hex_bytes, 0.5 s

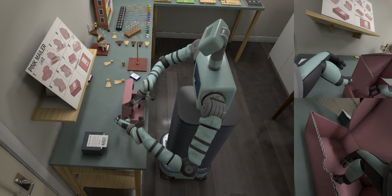R -51 1177 859, 0 100 0, -88 0 -47, 34, tips 12 16 104, 18 62 105, 3 63 105. L -113 1035 691, -2 50 87, 100 9 -3, 34, tips 13 -16 105, 17 -63 105, 3 -62 105. Base. Camera 2042, 2 78 63, 100 -2 0

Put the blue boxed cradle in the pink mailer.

7F37EC65680080080002B7FE69D7F67F99457E58119647EC7F77F38007FE8047F893E800800800800800800800800800800800800
